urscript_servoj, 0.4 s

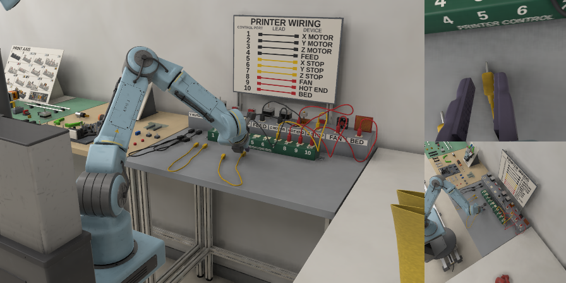R joints -23 44 -63 117 92 66 49, 610 -145 882, 73 8 -68, 12 -99 1, 23. Torso joints 399. Base. Camera -642 -770 1419, 80 49 -34, 52 -86 -1
servoj([-0.3944, 0.7692, -1.0984, 2.0444, 1.6113, 1.1516, 0.8568])
rq_move(175)
set_torso([0.399])
set_base([0.000, 0.000, 0.0000])

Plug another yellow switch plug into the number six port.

servoj([-0.3826, 0.7932, -1.0753, 2.0567, 1.6461, 1.1676, 0.8101])
rq_move(196)
